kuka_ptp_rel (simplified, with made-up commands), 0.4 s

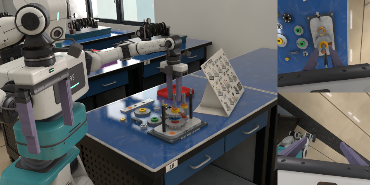R joints -3 121 33 101 -52 108 -153, 333 -384 398, 0 0 -100, 0 -100 0, 128. L joints 73 78 -61 102 -91 103 85, 407 444 176, 0 0 -100, 88 -47 0, 40. Torso joints 357. Base. Camera 769 -944 731, -34 88 -34, 94 34 -6

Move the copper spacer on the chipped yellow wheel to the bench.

L: PTP_REL {A1 -4.72, A2 0.80, A3 -2.22, A4 0.75, A5 -1.99, A6 -6.60, A7 -0.19}
